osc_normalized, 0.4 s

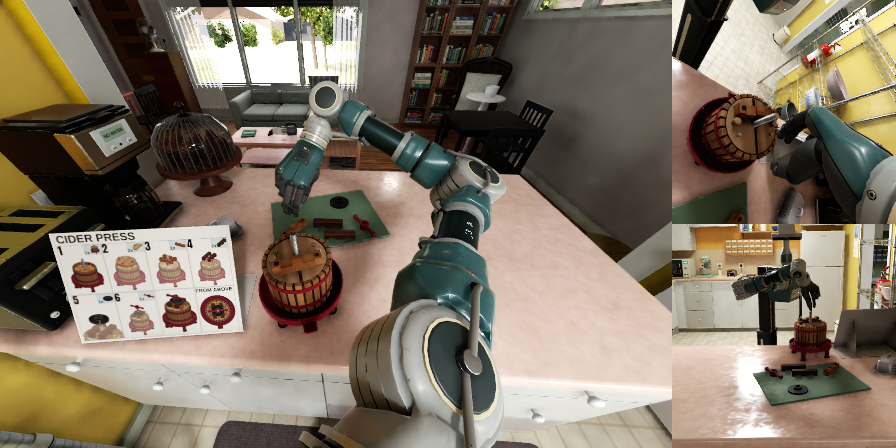R 377 -405 274, 25 7 -97, -15 99 3, 34, tips 15 22 124, 23 71 125, 7 71 125, -10 40 66, -22 39 60. Base. Head -61 41. Camera 93 -80 589, 37 -65 -66, -87 -49 0

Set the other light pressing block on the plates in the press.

[0.159, -0.142, -0.128, -0.001, 0.059, -0.451, 0.29, 0.000, 0.000, 0.000, 0.000, 0.000, 0.000, 0.000, 0.000, 0.000, 0.000, 0.000, 0.000, 0.000, 0.000, 0.000, 0.000, 0.000, 0.000, 0.000, 0.000]
